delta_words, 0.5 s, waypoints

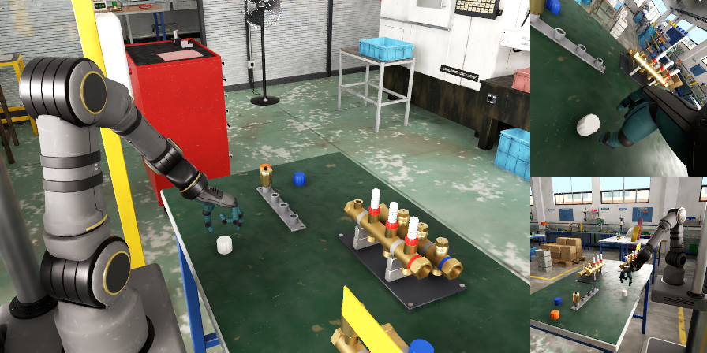R -110 547 814, 1 100 1, 100 -1 1, 32, tips 13 9 104, 12 70 105, 5 37 63. Base. Camera 620, -2 46 89, 100 4 0

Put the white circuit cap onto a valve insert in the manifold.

R left 4 down 3 near 1 ccw 1 open 1t499500500i500500500m500500499 B500500500
